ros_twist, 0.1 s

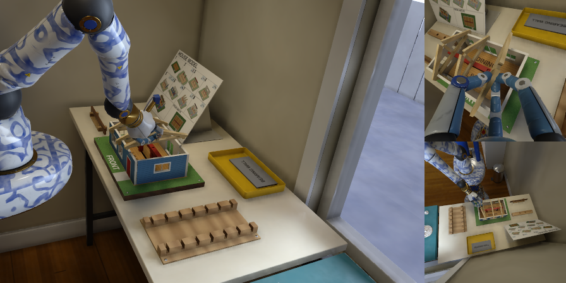R 494 90 154, 59 45 -67, 8 -86 -51, 2, tips 0 -15 146, 6 3 145, -5 4 146. Base. Camera 43 -1010 764, 47 76 -46, 88 -46 13

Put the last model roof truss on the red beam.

twist: {linear: {x: 0.024, y: 0.012, z: -0.047}, angular: {x: -0.11, y: 0.37, z: -0.26}}
gripper: {position: 0.011}
thumb: {thumb_x: 0.000, thumb_y: 0.000, thumb_z: 0.000}
index: {index_x: 0.000, index_y: 0.000, index_z: 0.000}
middle: {middle_x: 0.000, middle_y: 0.000, middle_z: 0.000}
cmd_vel: {linear: {x: 0.000, y: 0.000}, angular: {z: 0.00}}
